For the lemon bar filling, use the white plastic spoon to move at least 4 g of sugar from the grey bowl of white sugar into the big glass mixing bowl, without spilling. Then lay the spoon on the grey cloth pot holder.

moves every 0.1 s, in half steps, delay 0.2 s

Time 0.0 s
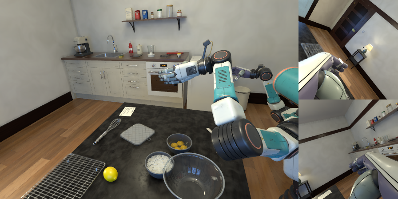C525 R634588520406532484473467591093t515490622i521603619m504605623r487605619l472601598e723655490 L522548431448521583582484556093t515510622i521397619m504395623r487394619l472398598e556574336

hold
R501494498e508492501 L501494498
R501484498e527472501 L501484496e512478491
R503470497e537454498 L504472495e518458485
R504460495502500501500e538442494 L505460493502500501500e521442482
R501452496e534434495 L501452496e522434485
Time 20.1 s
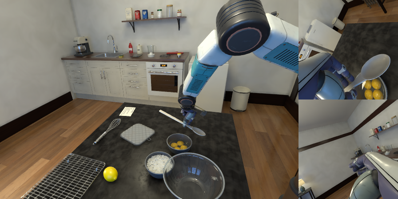C525 R634517520407532484473467591093t515490622i521603619m504605623r487605619l472601598e747560480 L537616417470595507445489418015t514470621i522439622m504440622r492471564l483469556e553504347

L425502461506470519500
L425502461509470518500
L425502461509472518500t502472488l500500501
L425502461508472520500
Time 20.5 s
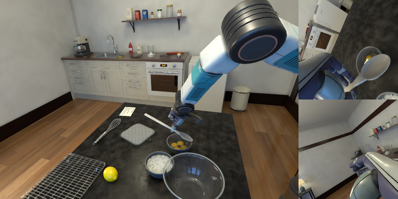C525 R634517520407532484473467591093t515490622i521603619m504605623r487605619l472601598e747560480 L520616409456590504466488407015t514470621i522439622m504440622r492471564l483469556e553508337

L430502465506474519500
L459502479504484512500
L486500493
hold
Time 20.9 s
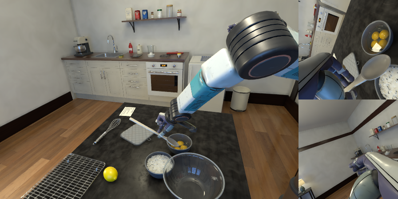C525 R634517520407532484473467591093t515490622i521603619m504605623r487605619l472601598e747560480 L506617402445584500484490402015t513470621i522439622m504440622r492471564l483469556e554514330

hold
hold
hold
L503498499
L503498497
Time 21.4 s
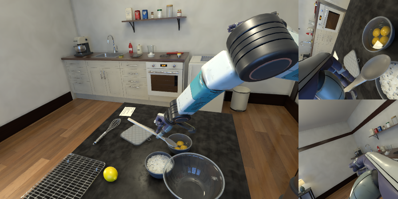C525 R634517520407532484473467591093t515490622i521603619m504605623r487605619l472601598e747560480 L506617402445583500484490402015t513470621i522439622m504440622r492471564l483469556e554514330

hold
hold
hold
L500498500
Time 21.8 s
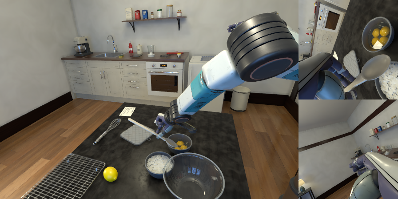C525 R634517520407532484473467591093t515490622i521603619m504605623r487605619l472601598e747560480 L506617401445583500484490402015t513470621i522439622m504440622r492471564l483469556e554514330

L480502495501494503500
L450510487505486510500
L428518481505480515500
L420520480507478517500
L422518481507480517500
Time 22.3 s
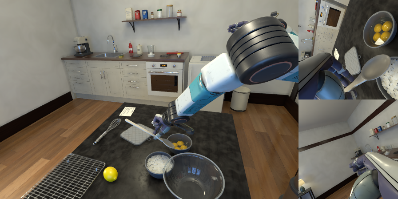C525 R634517520407532484473467591093t515490622i521603619m504605623r487605619l472601598e747560480 L499618400441581498491491401015t513470621i522439622m504440622r492471564l483469556e553519328

L426516480505480515500
L434514483505482515500
L443514486504484512500
L448510490505486510500
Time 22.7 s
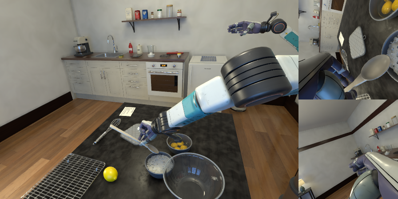C525 R635517520407532484473467591093t515490622i521603619m504605623r487605619l472601598e747560480 L481622395433574491508495400015t513470621i522439622m504440622r492471564l483469556e551532327

L453508490503488510500
L467508491504490508500
L485504495
hold
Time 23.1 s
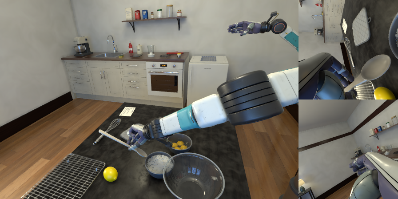C525 R635517520407532484473467591093t515490622i521603619m504605623r487605619l472601598e747560480 L470624393429569487518499402015t513470621i522439622m504440622r492471564l483469556e551541327

L500496500499500502500
L502498501
hold
hold
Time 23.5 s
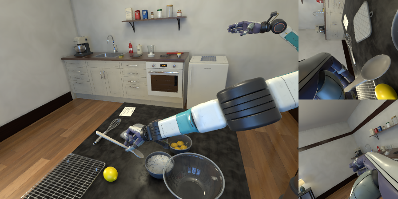C525 R635517520407532484473467591093t515490622i521603619m504605623r487605619l472601598e747560480 L469625392428568486519500402015t513470621i522439622m504440622r492471564l483469556e551542327

hold
Li498517495m501517492
L500498500
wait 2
L500500500
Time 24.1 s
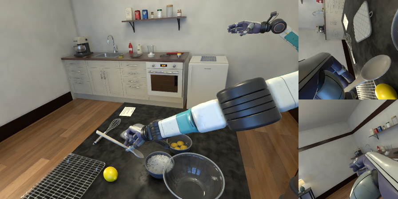C525 R634517520407532484473467591093t515490622i521603619m504605623r487605619l472601598e747560480 L469625393428568486519500402015t513471622i522441622m503441622r492471564l483469556e551542327

Lt504469487i499513495
L500500500501500498500
L496506499501500492500
L493516495501500485500
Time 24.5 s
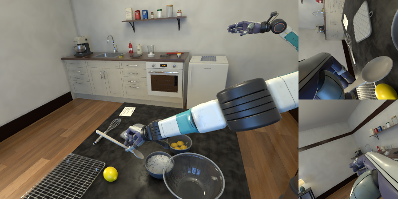C525 R634517520407532484473467591093t515490622i521603619m504605623r487605619l472601598e747560480 L469625393428568486519500402015t512472622i523442622m503441622r492471564l483469556e551542327

L492516497503500486500
hold
hold
Li497514495
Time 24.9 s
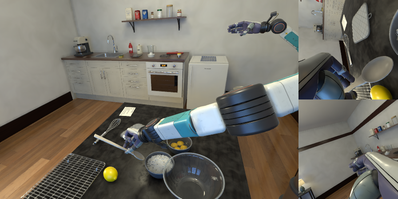C525 R634517520407532484473467591093t515490622i521603619m504605623r487605619l472601598e747560480 L468628392435575487519500402015t512472622i523442622m503441622r492471564l483469556e551546327

hold
L500500500
hold
Lt504469486i500514495e501510496
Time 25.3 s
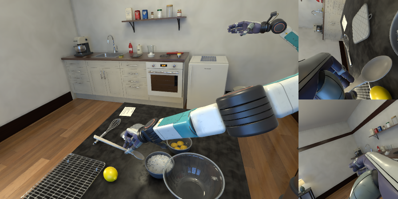C525 R634517520407532484473467591093t515490622i521603619m504605623r487605619l472601598e747560480 L468628392435575487519500402015t512471622i521441622m503441622r492471564l483469556e551546327

Le505514491
Le505516491
Le508520488
Le508530488
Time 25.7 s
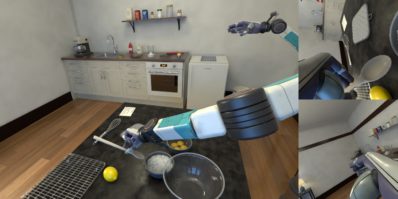C525 R634517520407532484473467591093t515490622i521603619m504605623r487605619l472601598e747560480 L468628392435575487519500402015t512471622i522441622m503441622r492471564l483469556e552548326

Le511536487
L501498503e516540484
Le517548487
Le521558488
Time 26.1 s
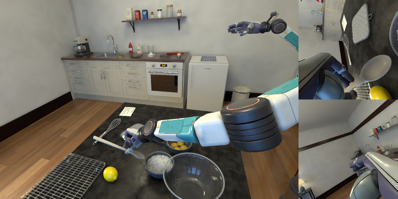C525 R634517520407532484473467591093t515490622i521603619m504605623r487605619l472601598e747560480 L468628392435575487519500402015t513471622i522441622m503441622r492471564l483469556e554555323

Le526566492
Le528574499
Le532578507
Le533580516
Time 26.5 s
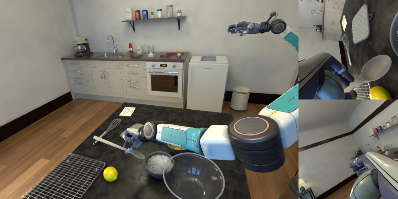C525 R634516519407532484473467591093t515490622i521603619m504605623r487605619l472601598e747560480 L468628392435575487520500402015t513471622i522441622m503441622r492471564l483469556e560569321

Le528564518
hold
hold
hold
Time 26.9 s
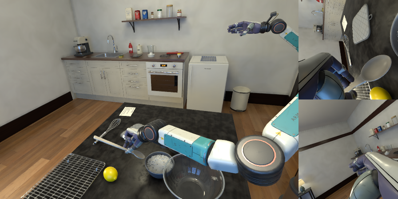C525 R635517520407532484473467591093t515490622i521603619m504605623r487605619l472601598e747560480 L468628393435575487519500402015t513471622i522441622m503441622r492471564l483469556e565581324

L501500498
R499500497 L501500496
L515508495503500499500
L532524494503500497500
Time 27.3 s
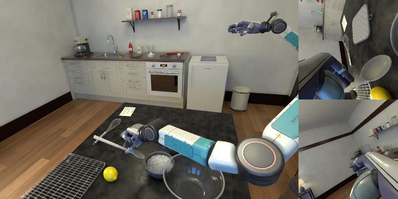C525 R635517520407532484473467591093t515490622i521603619m504605623r487605619l472601598e747560480 L468628393435574487519500402015t513471622i522441622m503441622r492471564l483469556e565581324

L541532491502498494500
R500498500 L543532492502498494500
L537530496504498495500
L530530498502498494500
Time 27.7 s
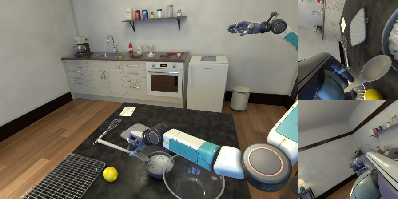C525 R634517520407532484473467591093t515490622i521603619m504605623r487605619l472601598e747560480 L475633391437577488520501402015t513471622i522441622m503441622r492471564l483469556e570585320

L523526500502500494500
R503498497 L519524500503500492500
L516522502501500492500e507510505
R499500502 L514520503500500494500
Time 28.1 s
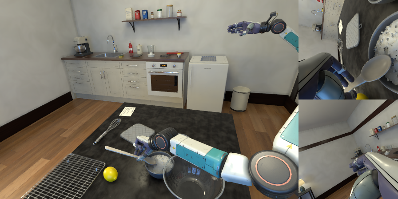C525 R635517520406532484473467591093t515490622i521603619m504605623r487605619l472601598e747560480 L481639391440579489521502402015t513471622i522441622m503441622r492471564l483469556e573588319

R497500501 L514516503502500494500
L515514501502500494500
L515510501500500494500
L515510501
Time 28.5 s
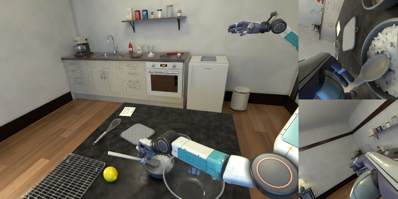C525 R634517520407532484473467591093t515490622i521603619m504605623r487605619l472601598e747560480 L485644392444582490521502402015t512471622i522441622m503441622r492471564l483469556e574590320

L516508503501500496500
L516508503501500496500
L514508503502500494500
R500500500 L512508502503500492500
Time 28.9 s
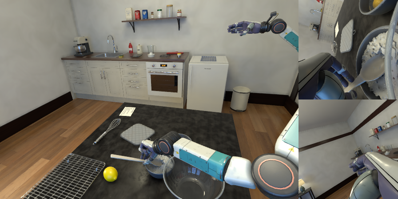C525 R634517520407532484473467591093t515490622i521603619m504605623r487605619l472601598e747560480 L488646392447584490521502402015t512471622i522441622m503441622r492471564l483469556e575591319

L504502499502500488500
L496494499502500482500
L494492500504500476500
L494492498505500474500
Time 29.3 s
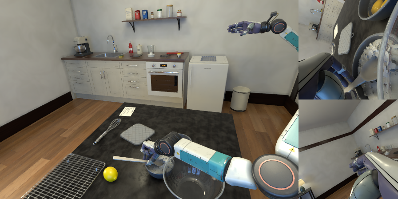C525 R634517520407532484473467591093t515490622i521603619m504605623r487605619l472601598e747560480 L490647393454588491521501402015t512471622i522441622m503441622r492471564l483469556e573589320

L494492498506500472500
L494492498506500472500t505469486m502516491
L496494499507500475500
L498496499505500474500
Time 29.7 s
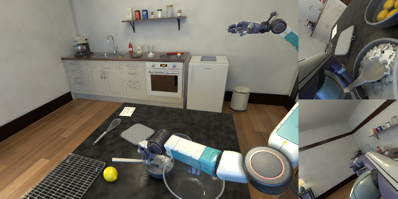C525 R634517520407532484473467591093t515490622i521603619m504605623r487605619l472601598e747560480 L489646392473596495521501402015t512471622i522441622m503441622r492471564l483469556e568585324

L496496499505500474500m501515492
L496492501505500474500m500514493
L494482498504500478500m499513494
L489468496503500484500m498512495
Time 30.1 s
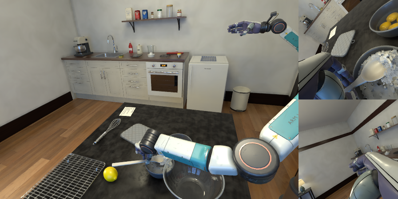C525 R634517520407532484473467591093t515490622i521603619m504605623r487605619l472601598e747560480 L489646393492600499521500402015t513471622i522441622m508440622r492471564l483469556e563584330

L487458495t505470487m499514494
L485454495
L484452497499500502500
L485454501
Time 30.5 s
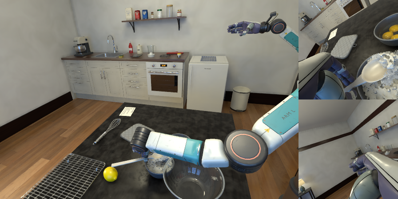C525 R634517519407532484473467590093t515490622i521603619m504605623r487605619l472601598e747560480 L487638392502600501521500402015t513470622i522441622m508439623r492471564l483469556e560579332

L489468500499500502500
L496486501
hold
Lt506470487
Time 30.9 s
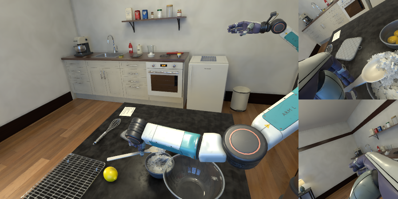C525 R635517520406532484473467591093t515490622i521603619m504605623r487605619l472601598e747560480 L484631392500600500521500402015t513470622i522441622m508440623r492471564l483469556e558576332

hold
L501500496
hold
hold
